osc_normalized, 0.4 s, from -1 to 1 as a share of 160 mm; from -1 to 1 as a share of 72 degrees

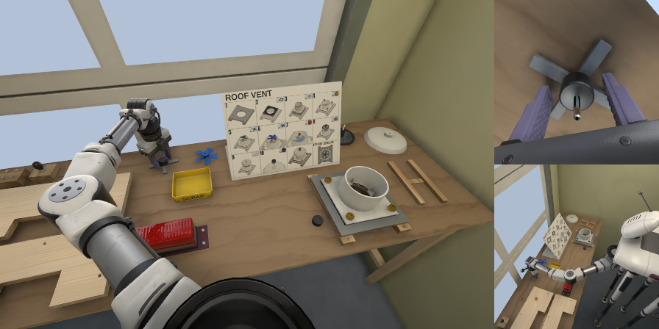R 842 262 22, 0 0 -100, 86 -50 0, 56. Base. Camera 249 -7 604, 68 -6 -73, -9 -100 0

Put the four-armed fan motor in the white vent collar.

[-0.001, 0.000, -0.001, 0.000, 0.000, 0.000, 1.00, 0.000, 0.000, 0.000]
